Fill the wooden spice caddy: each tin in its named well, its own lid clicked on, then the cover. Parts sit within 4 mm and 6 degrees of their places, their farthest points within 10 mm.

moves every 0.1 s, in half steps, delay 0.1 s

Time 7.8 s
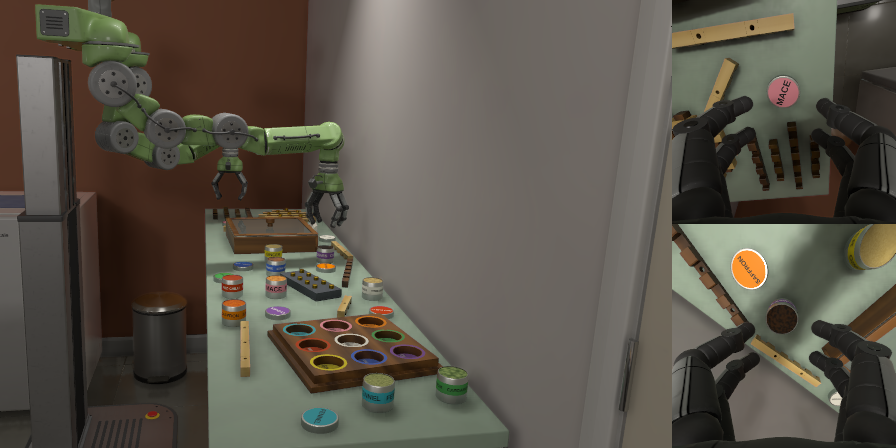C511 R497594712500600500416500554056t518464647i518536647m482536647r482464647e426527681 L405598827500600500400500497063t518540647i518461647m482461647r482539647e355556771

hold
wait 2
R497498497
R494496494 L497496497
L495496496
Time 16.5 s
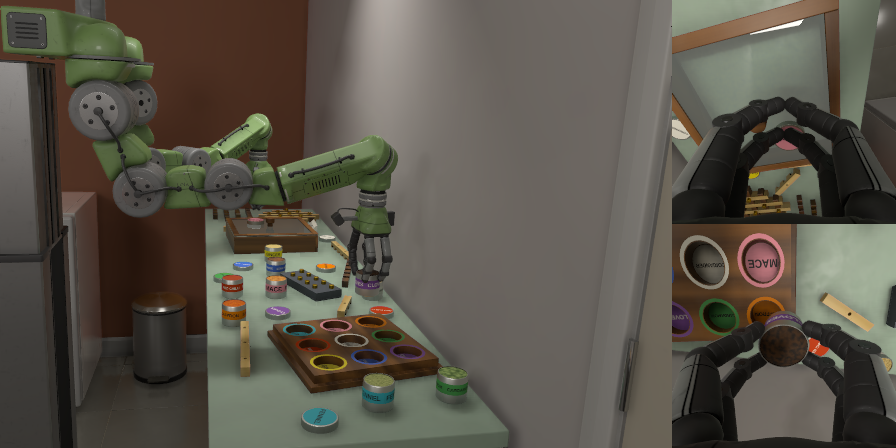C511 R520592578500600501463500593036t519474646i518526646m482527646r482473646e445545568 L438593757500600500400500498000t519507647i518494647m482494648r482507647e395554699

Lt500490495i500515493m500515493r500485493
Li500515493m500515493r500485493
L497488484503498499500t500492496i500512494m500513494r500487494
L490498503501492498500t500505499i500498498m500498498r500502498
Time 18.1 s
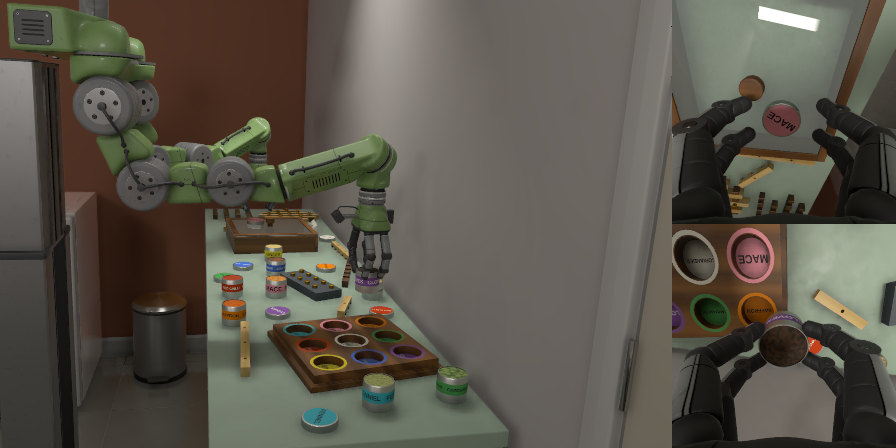C511 R521593579500600500463500593036t519474646i518526646m482526646r482473646e446545569 L438596766500600501408501461064t519540646i518460647m482461647r482540646e396550703

Ri501487497m501487497r501514496 L495500509500482500500
Ri501487496m501486496r501514496 L494500511502482501500
Ri501487496m501486496r501514496 L494500511502482501500
Ri501487496m501486496r501514496 L496500507501486498500
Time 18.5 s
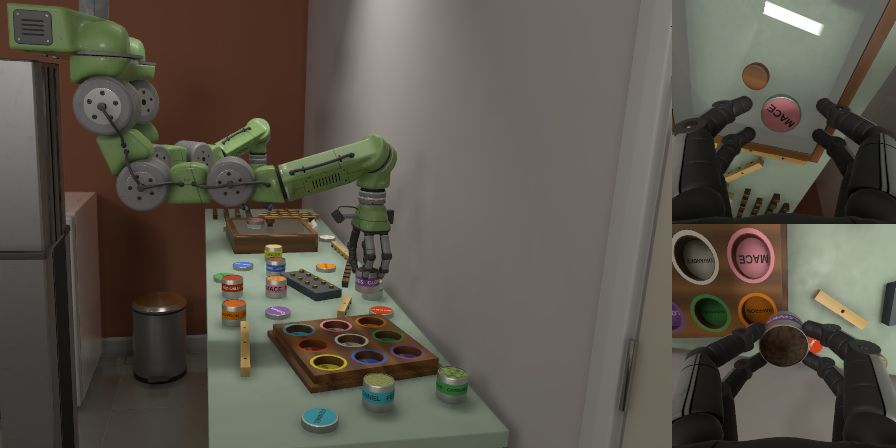C511 R521593579500600500463500593036t518474646i518526646m482527646r482473647e446545569 L437596769500600501414500449063t519540646i518460647m482461647r482540646e396549705

Ri501487496m501486496r501514496 L497500503501490498500
Ri501487496m501486496r501514496
Ri501487496m501486496r501514496 L499498497
Ri501487496m501486496r501514496
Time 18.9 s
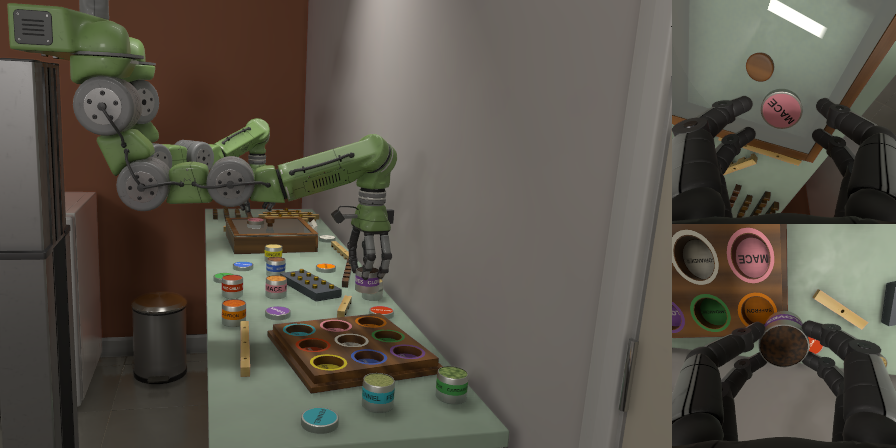C511 R521593579500600500463500593036t518474646i518526646m482527646r482473647e446545569 L437597770500600501417501444063t519540646i518460647m482461647r482540646e396549705

Ri501487496m501486496r501514496
Ri501487496m501486496r501514496 L497506501t500496500i500504500m500504500r500496500
Ri501487496m501486496r501514496 L495532509498500499500t500495500i500505500m500505500r500495500
Ri501487496m501486496r501514496 L493552515t500495500i500505500m500505500r500495500e503526516
Ri501487496m501486496r501514496 L494552511t500495500i500505500m500505500r500495500e501526511
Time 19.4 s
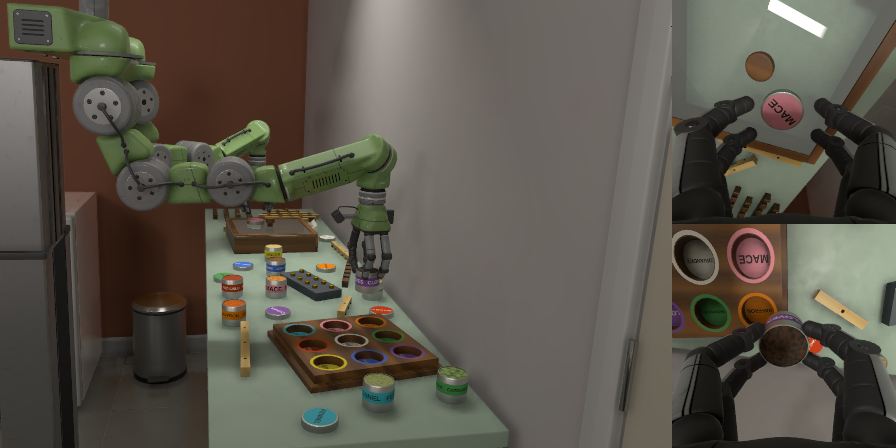C511 R521593579500600500463500593036t518474646i518526646m482527646r482473647e446546569 L436601771500600500417500444056t519536646i518464647m482464647r482537646e396552707

Ri501487496m501486496r501514496 L496536505500500500500t500495500i500505500m500505500r500495500e501520504
Ri501487496m501486496r501514496 L498514499t500495500i500505500m500505500r500495500e504508501
Ri501487496m501486496r501514496 Lt500499500i500505500m500505500r500495500
Ri501487496m501486496r501514496 Li500501500m500501500r500499500
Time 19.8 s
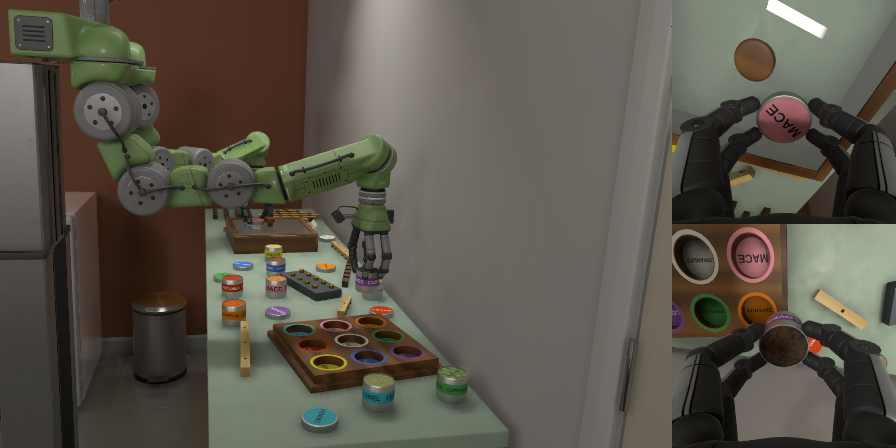C511 R521593579500600500463500593036t518474646i518526646m482527646r482473647e446547569 L436608773500600500417500444046t519531647i518469647m482468647r482532647e396554707

Ri501487496m501486496r501514496 L497498497t500496499i500506499m500506499r500495499
Ri501487496m501486496r501514496 Lt500492498i500511497m500511497r500489497
Ri501487496m501486496r501514496 Lt500490498i500514496m500515496r500486497
Ri501487496m501486496r501514496 Lm500514497
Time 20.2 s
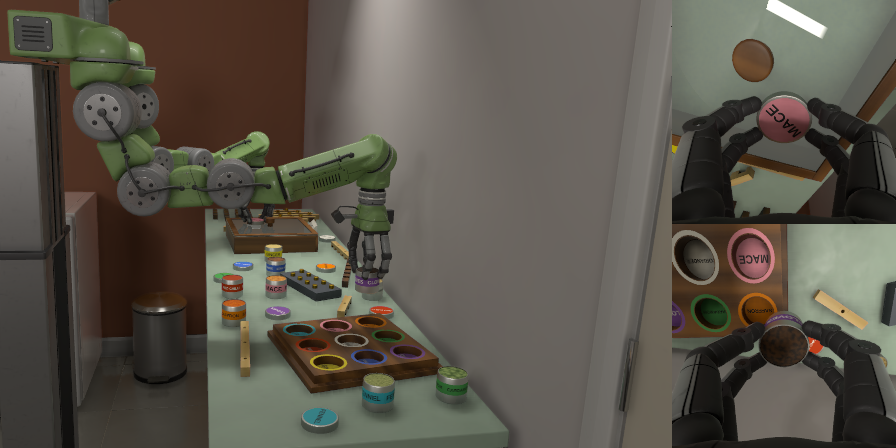C511 R521593579500600500463500593036t518474646i518526646m482527646r482473647e446546569 L436608773500600500417500444043t519530646i518470646m482470646r482531646e396554707

Ri501487496m501486496r501514496 Lm500513497
R501498503i501487496m501486496r501514496 L499496497
R511498516i501487496m501486496r501514496 L499494497i500512497
R523498527502502501500t500509497i501487496m501487496r501514496 L499490497
